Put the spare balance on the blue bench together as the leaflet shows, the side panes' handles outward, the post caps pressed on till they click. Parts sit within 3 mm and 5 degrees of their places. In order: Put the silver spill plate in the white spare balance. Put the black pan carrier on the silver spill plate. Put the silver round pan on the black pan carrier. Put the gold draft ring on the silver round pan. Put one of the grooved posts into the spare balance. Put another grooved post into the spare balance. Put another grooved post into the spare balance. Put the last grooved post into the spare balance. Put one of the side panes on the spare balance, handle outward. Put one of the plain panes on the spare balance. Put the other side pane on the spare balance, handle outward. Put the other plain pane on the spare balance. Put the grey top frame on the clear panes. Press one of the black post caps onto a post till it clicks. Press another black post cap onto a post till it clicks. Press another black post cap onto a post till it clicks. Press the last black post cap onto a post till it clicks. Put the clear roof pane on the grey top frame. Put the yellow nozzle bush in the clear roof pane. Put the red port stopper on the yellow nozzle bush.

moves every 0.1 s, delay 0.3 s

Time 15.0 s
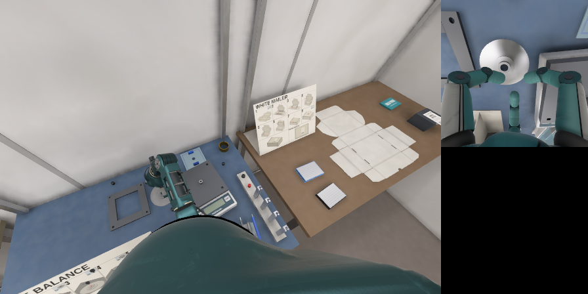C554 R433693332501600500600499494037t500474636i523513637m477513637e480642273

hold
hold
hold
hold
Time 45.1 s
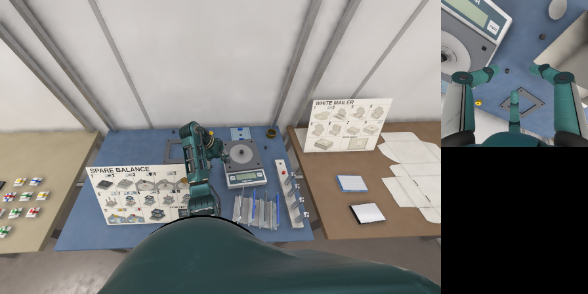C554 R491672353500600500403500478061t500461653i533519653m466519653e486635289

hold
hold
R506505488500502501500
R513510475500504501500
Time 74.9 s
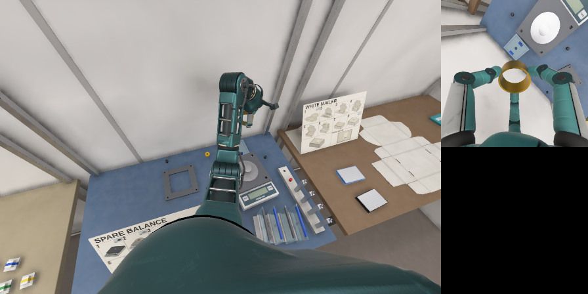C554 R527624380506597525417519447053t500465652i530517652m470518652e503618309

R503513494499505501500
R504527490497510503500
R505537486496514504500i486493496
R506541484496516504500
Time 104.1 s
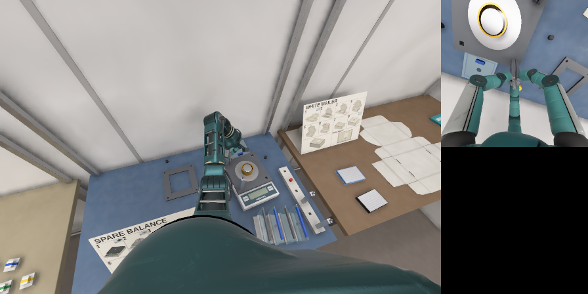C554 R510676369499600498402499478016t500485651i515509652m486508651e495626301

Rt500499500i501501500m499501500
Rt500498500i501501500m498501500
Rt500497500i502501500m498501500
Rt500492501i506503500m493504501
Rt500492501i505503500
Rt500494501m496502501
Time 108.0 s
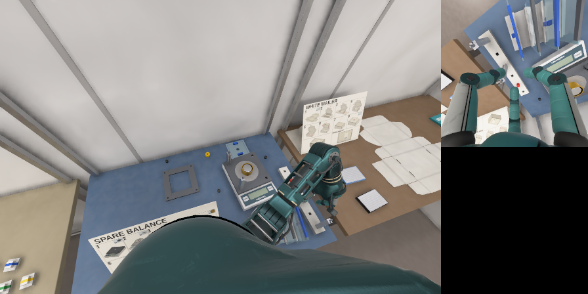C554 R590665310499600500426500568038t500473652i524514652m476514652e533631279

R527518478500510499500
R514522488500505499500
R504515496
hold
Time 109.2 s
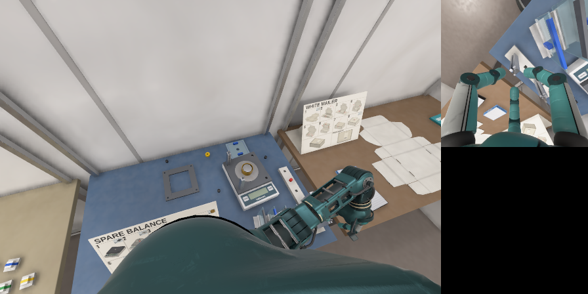C554 R612678293500600500446500584038t500473652i524514652m476514652e546626273

R500517500
R500511500
R500503500
hold
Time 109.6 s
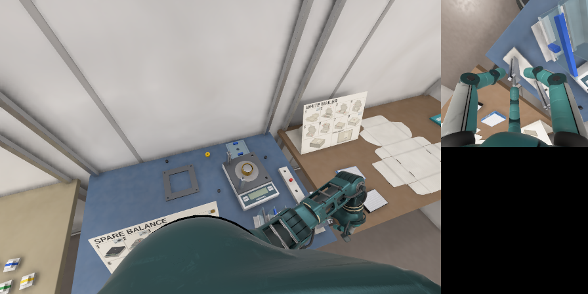C554 R612686293500600500446500584038t500473652i524514652m476514652e546626273

hold
Rt500503500i498499500m502499500
Rt500508500i493496500m507496500
Rt500506500i495497500m505497500
Rt500504499i494496498m505497498
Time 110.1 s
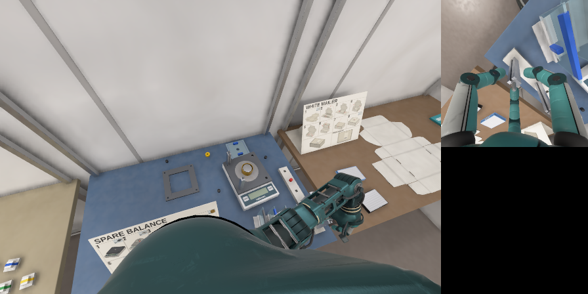C554 R612688293500600500446500584038t500473652i524514652m476514652e546626273

Rt500502500i498499500m501499500
Rt500504500i496498500m503498500
Rm502499501
Ri497498500m503498500
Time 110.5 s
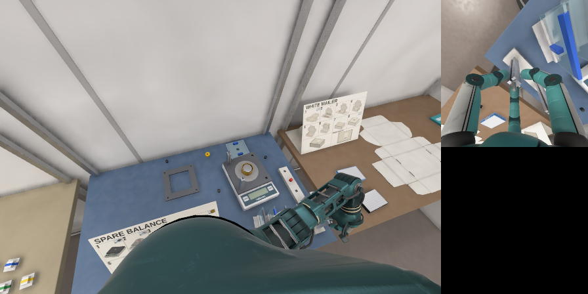C554 R612688293500600500446500584026t500479652i518511652m482511652e546626273

Rt500502499i497498499m503499499
Rt500505497i493496496m507496496
Rt500509496i490494494m511494494
Rt500509496i489494494m511494494
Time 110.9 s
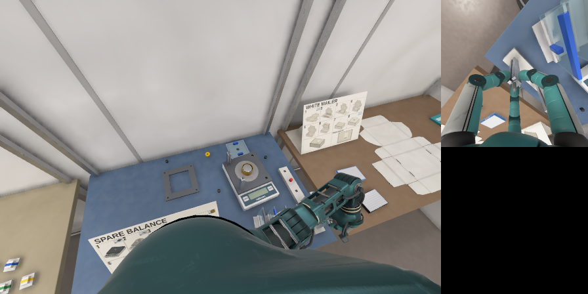C554 R612688293500600500446500584020t500482652i515509652m483510652e546626273

Ri490494495
hold
Ri491495495
R500498500
R500492500
R500484500
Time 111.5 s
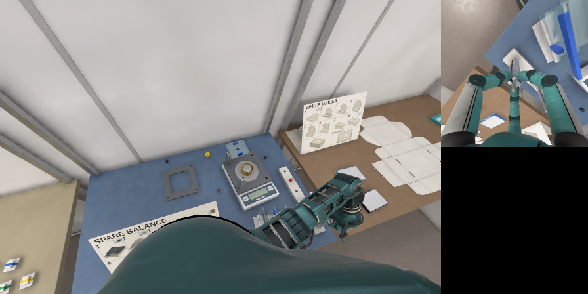C554 R612688293500600500446500584017t500484652i513508651m484509651e546626273

R500475500
R499470500i490494495m512493494
R499470500t500510496i488493494m513492493
R500475500t500511494i487493492m515491491
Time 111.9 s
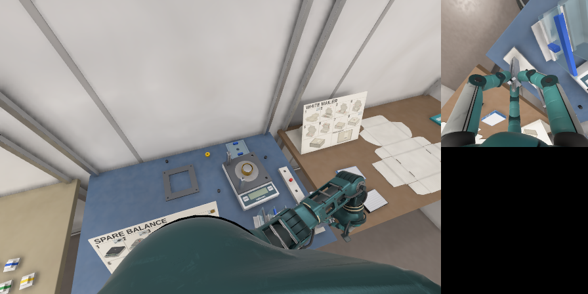C554 R612683293500600500446500584017t500484652i513508651m484509651e546626273

R500485500t500512494i486492492m516490491
Rm516490491
Rm516490491
hold
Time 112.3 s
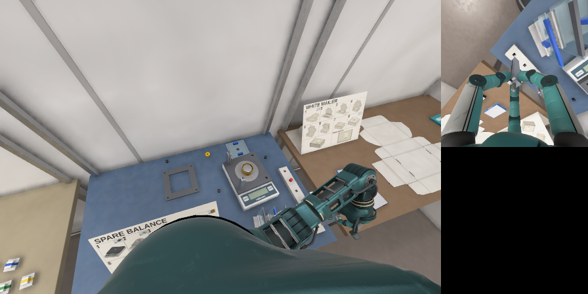C554 R612673293501600500446500584016t500484652i513508651m484509651e546626274

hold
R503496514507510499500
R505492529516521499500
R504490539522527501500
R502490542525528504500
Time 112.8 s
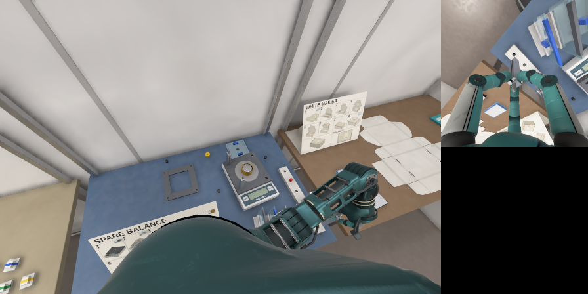C554 R612672293500600500446500584016t500484651i513507651m484509651e546625274

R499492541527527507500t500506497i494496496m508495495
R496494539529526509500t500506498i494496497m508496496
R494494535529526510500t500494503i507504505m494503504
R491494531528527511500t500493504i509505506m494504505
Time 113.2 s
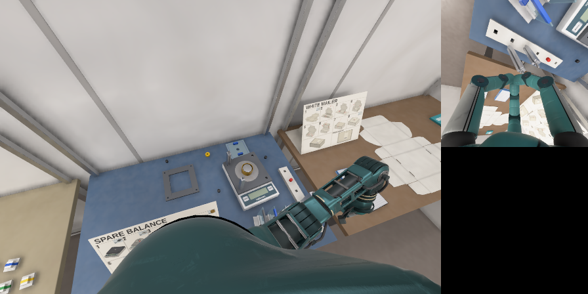C554 R613668309504596528479473594000t500491648i505503647m493504648e551620276

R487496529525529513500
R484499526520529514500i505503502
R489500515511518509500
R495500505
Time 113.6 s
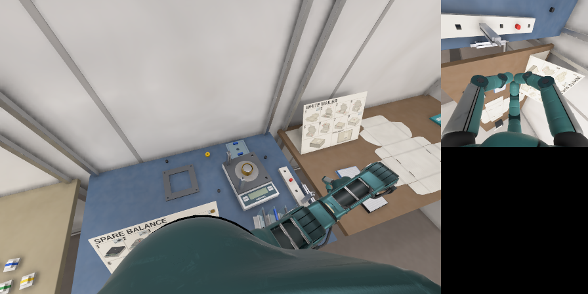C554 R611665325510578562520438576008t500487651i509505650m489506651e551621273

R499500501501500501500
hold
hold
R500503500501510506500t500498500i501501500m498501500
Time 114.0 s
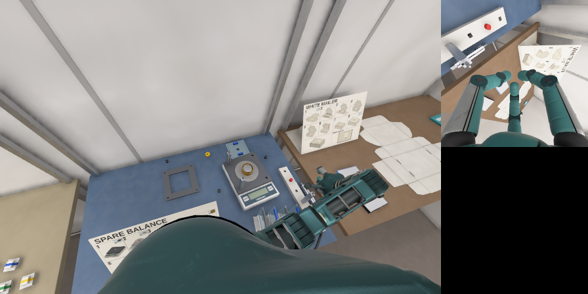C554 R607664332519568571546430555015t500484653i514508652m487508653e548626270

R501507500502520512500t500493500i506503500m494504500
R500508499502526516500t500489500i510506500m490506500
R501508497502528518500t500491500
R500507496500530519500i505503500
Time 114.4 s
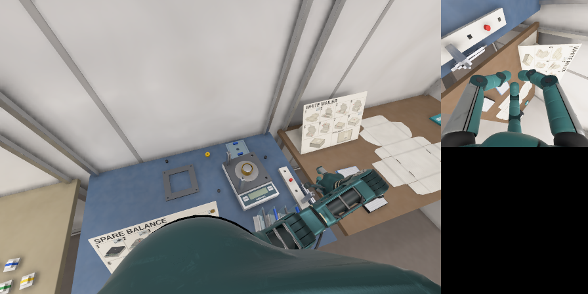C554 R607665333520568570552432551016t500484653i514508652m486508653e547626271

R499505496498530519500
R498503496497529519500
R497502495495529519500
R497500494493530519500
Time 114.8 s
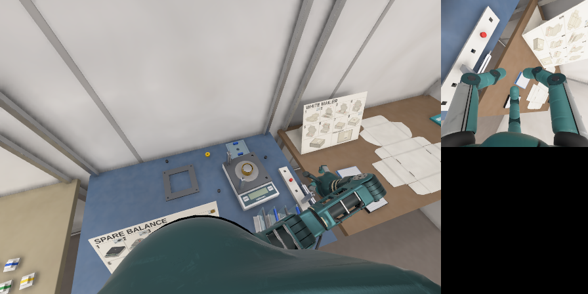C554 R608668331530573561583448522037t500473653i523513652m477513653e547626270

R497499493492530519500
R496500493492529519500
R496500493492529518500
R496500492491530517500
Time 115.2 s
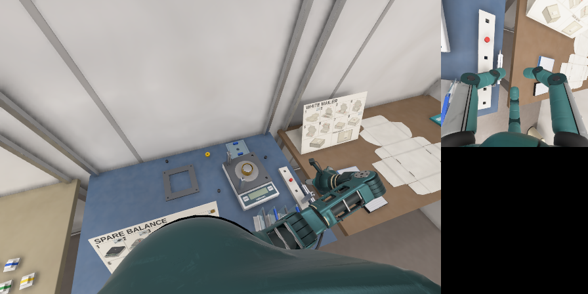C554 R607669329530586542595474485038t500473653i524514652m476514653e549625271

R496500492490530517500
R496501493490530516500
R496504493491529514500
R497511495493522510500
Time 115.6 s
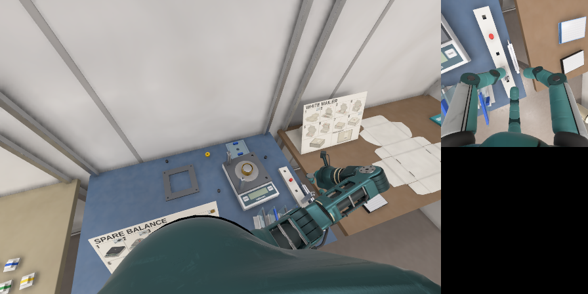C554 R605670325519596519584494447038t500473653i524514652m476514653e551621273

R499515496496513506500
R500510498498506503500
R500503499
hold
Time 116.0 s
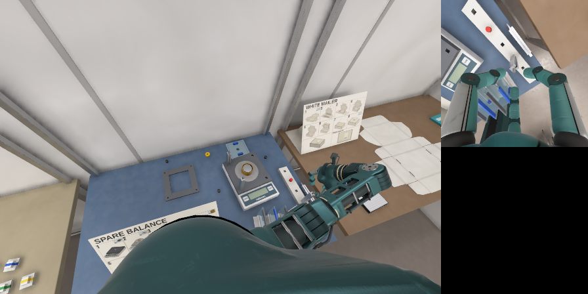C554 R603672322503600502558500418038t500473653i524514652m476514653e554618275

hold
hold
R500510500
R500520500
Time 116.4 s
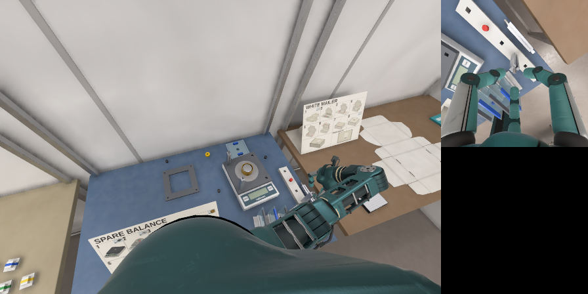C554 R603675321500600500553500415038t500473653i524514652m476514653e554618275

R500523500
R500520501
R500519500
R499517500
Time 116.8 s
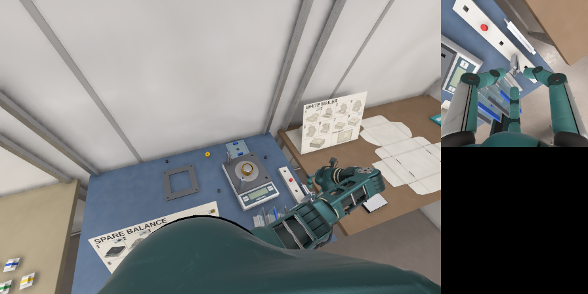C554 R603679321500600500553500415038t500473653i524514652m476514653e554617275

R500510500
R500503500
hold
hold
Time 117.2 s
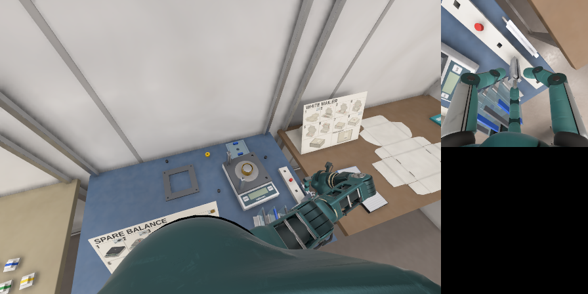C554 R603687321500600500553500415038t500473653i524514652m476514653e555616275

R500500500t500506500i496497500m505497500
Rt500511500i491495500m510494500
Rt500503499i497498499m504498499
Rt500507497i490494496m510494495
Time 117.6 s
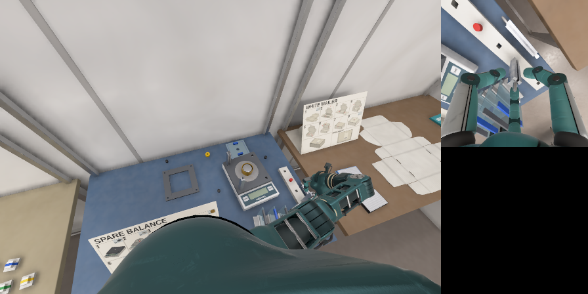C554 R603688321500600500553500415038t500473653i524514652m476514653e556616276

Rt500503500i497498500m503498500
Rt500503501
Rt500500499i498499499m502499499
Rt500505496i491495494m510494493
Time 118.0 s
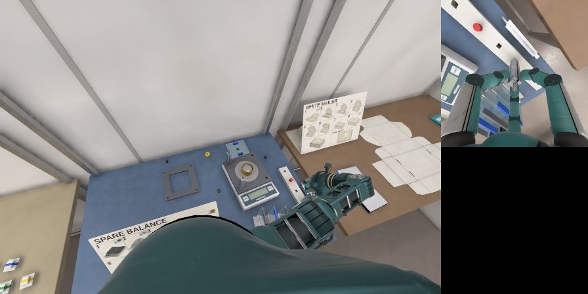C554 R603688321500600500553500415022t500480651i517510651m484509651e556616276

Rt500507496i490494494m511494493
Ri491495495
hold
hold
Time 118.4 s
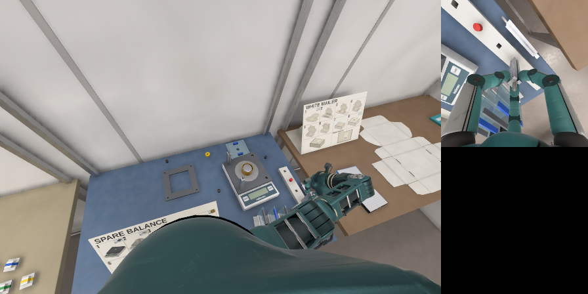C554 R603688321500600500553500415018t500482651i515509651m485509651e556616276

Rm511494494
R500498500t500507497i491495495
R500492500i490495495
R500484500m512493494
R500475500t500508496i490494494m512493493
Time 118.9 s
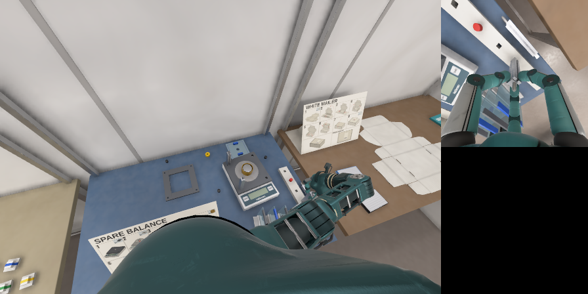C554 R603688321500600500553500415017t500483651i514508651m486508651e556616276

R499470500t500509496i489494494m513492493
R499471500t500510495i487493493m514492492
R499475500
R500485500
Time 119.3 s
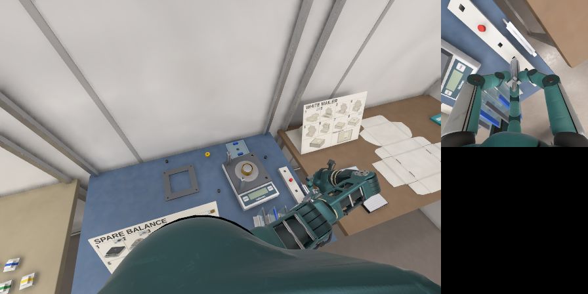C554 R603680321500600500553500415017t500483651i514508650m486508651e554617275

Ri488494493
hold
hold
R490490512500495501500
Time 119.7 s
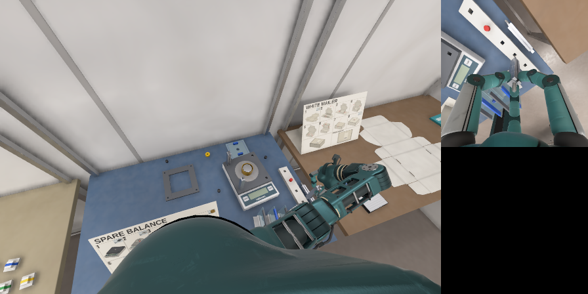C554 R603672321500600500553500415017t500483651i514508650m486508651e554618275

R479482524500488502500
R472481533500480502500
R469486536499475502500
R473494533499471502500
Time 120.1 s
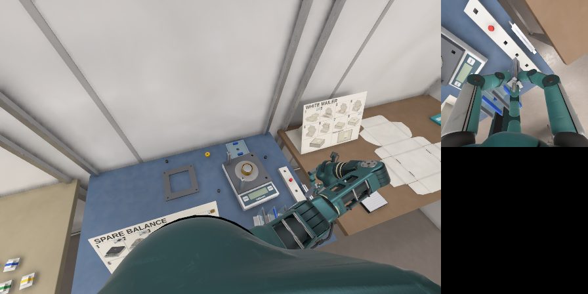C554 R600669325499600500557501418017t500483651i514508650m486508651e554617276

R477502527499469502500t500509496i488494494m515491491
R479509521500469501500
R479512518501469498500
R480515515503469496500
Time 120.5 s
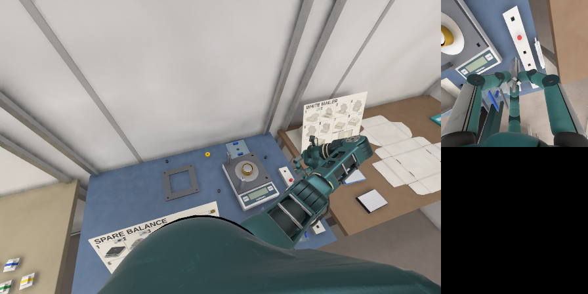C554 R589665338497600498584501446017t500483651i514508650m486508651e553610287

R480516513504468495500
R482516512505469494500i487494493
R484517511505469493500i487494493
R488515510504469493500i487494493
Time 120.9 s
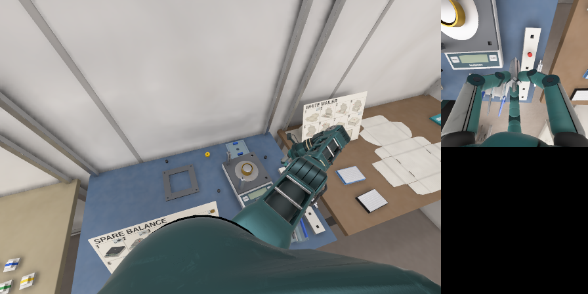C554 R580671346501600499599499489017t500483651i514508650m486508651e551599298

R489512509503469494500i487494493
R492508509503469494500i487494493
R492507508502469494500i487494493
R493503508501469494500i487495493
